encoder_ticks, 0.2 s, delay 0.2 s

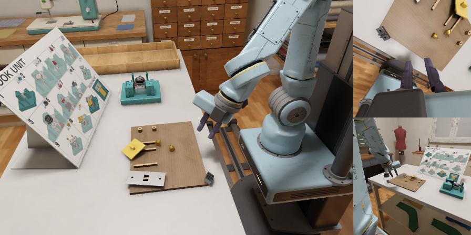R joints 1 -1 39 125 -34 46 -10, 389 196 94, 39 -1 -92, 72 -63 31, 24. Torso joints 326. Camera 533 727 542, -8 -81 -59, -99 12 -3
2062,2039,2489,3473,1662,2571,1931,24,326

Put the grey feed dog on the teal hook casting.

1942,2139,2579,3461,1388,2615,2211,24,326
